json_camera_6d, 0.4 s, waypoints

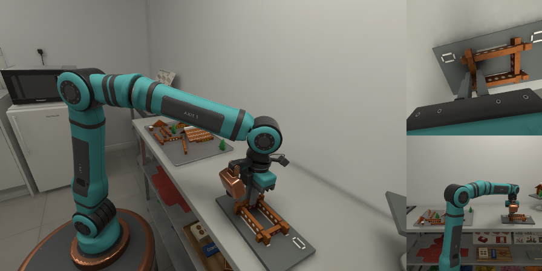R 149 200 577, -5 91 42, 45 40 -80, 11. Camera 473, 5 -91 -42
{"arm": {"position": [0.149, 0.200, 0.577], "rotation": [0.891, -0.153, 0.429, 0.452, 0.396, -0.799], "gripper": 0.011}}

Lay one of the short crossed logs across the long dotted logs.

{"arm": {"position": [0.150, 0.199, 0.577], "rotation": [0.890, -0.152, 0.429, 0.453, 0.396, -0.799], "gripper": 0.024}}
